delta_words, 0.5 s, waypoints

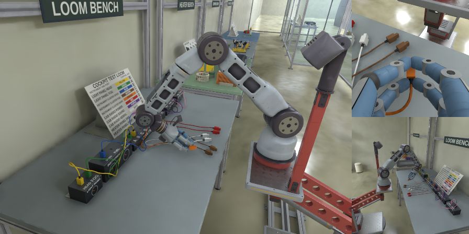R 83 600 950, 77 62 16, 19 1 -98, 0, tips 18 -4 146, 18 7 147, -18 9 147, -18 -8 147. Base. Camera 679, 2 44 90, 100 -4 0

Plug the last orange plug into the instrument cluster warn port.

R left 121 up 89 near 18 tipaway 2 cw 12 tipleft 32t500511495i500483492m500480491r500519491 B500500500
